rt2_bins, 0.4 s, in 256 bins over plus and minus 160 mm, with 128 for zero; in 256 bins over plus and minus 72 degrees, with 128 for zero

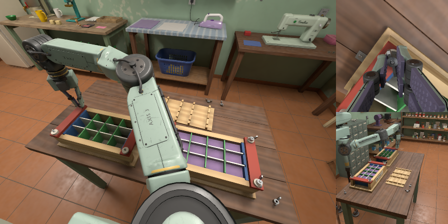R 559 546 122, 0 0 -100, 61 -79 -1, 12. Base. Camera 233 21 548, 65 18 -74, 27 -96 0

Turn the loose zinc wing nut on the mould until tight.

0 128 128 128 128 129 128 187 128 128 128
